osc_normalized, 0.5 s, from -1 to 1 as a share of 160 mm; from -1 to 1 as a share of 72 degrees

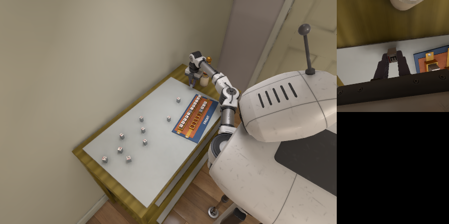R 705 -498 61, 0 -1 -100, -99 -11 0, 19. Base. Camera 198 423 967, 40 -51 -76, -78 -63 1

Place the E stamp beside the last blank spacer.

[-0.197, 0.201, 0.216, -0.003, 0.001, 0.426, 1.00, 0.000, 0.000, 0.000]
